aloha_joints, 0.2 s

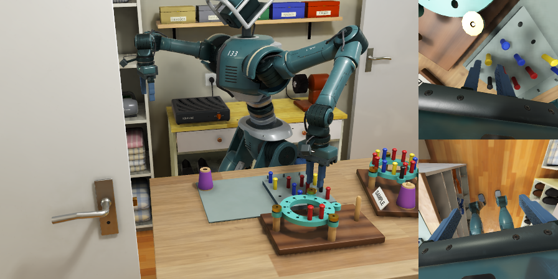R joints 102 27 -87 98 -78 97 -107, 437 -73 240, 0 0 -100, 0 -100 0, 110. L joints 48 131 -89 109 -72 52 -11, 116 608 85, 0 0 -100, 30 -96 0, 28. Torso joints 412. Base. Camera 859 1546 673, -36 -86 -36, -92 40 -3
[0.842, 2.279, -1.557, 1.898, -1.253, 0.916, -0.185, 0.25, 1.784, 0.467, -1.517, 1.714, -1.359, 1.689, -1.876, 1.00, 0.412, 0.000, 0.000, 0.000]

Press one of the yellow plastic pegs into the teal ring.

[0.838, 2.241, -1.599, 1.884, -1.271, 0.868, -0.174, 0.25, 1.784, 0.467, -1.517, 1.714, -1.359, 1.689, -1.876, 1.00, 0.412, 0.000, 0.000, 0.000]
